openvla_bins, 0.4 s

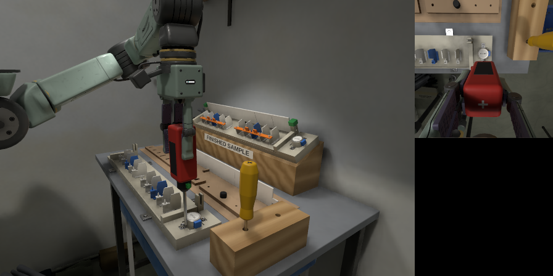R -51 15 470, 0 97 25, 55 21 -81, 41. Base. Camera 339, 1 -97 -26

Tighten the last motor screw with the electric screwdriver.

128 128 128 128 128 128 64 128 128 128
